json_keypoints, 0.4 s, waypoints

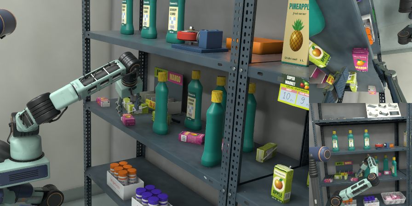R 417 -206 78, 28 53 -80, -96 10 -27, 66. Base. Camera -351 -1632 532, 52 82 -25, 85 -53 3
{"arm": {"points": [383.7, -270.2, 173.8, 458.4, -210.3, 89.8, 376.6, -202.1, 66.4]}, "base": [0.0, 0.0, 0.000]}

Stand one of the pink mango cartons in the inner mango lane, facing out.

{"arm": {"points": [389.1, -282.5, 168.0, 461.8, -220.2, 84.0, 379.8, -199.3, 72.0]}}
